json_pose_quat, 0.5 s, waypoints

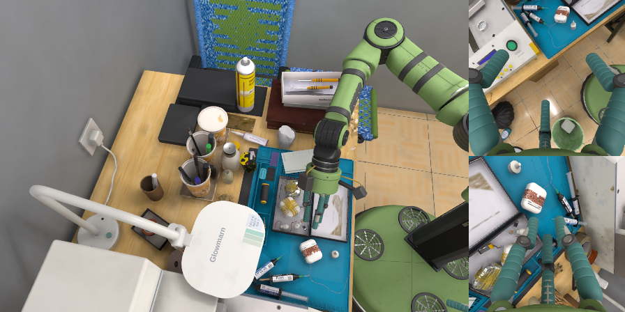R 421 -306 116, 48 47 -74, 44 61 66, 26. L 417 11 220, 28 -72 -63, -88 -45 13, 102. Camera 712 -207 949, -25 -39 -88, -81 59 -3
{"right": {"position": [0.421, -0.306, 0.116], "rotation": [0.162, 0.306, 0.882, 0.320], "gripper": 0.026}, "left": {"position": [0.417, 0.011, 0.220], "rotation": [0.272, 0.784, -0.449, 0.332], "gripper": 0.102}}

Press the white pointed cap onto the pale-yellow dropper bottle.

{"right": {"position": [0.396, -0.230, 0.079], "rotation": [0.106, 0.237, 0.883, 0.392]}}
